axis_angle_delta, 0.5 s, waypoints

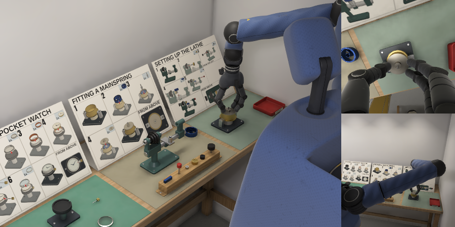R 781 -467 89, 0 1 -100, -22 -97 -1, 37, tips 0 -29 177, 15 31 178, -15 30 178. Base. Camera -581 976 1269, 66 -54 -52, -63 -77 0

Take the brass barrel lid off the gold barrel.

position: 0.0 0.0 0.3; gripper: 2.2; thumb: 0.0 2.4 -1.0; index: 0.0 -2.0 -0.6; middle: 0.0 -1.9 -0.6
base: 0.0 0.0 0.0
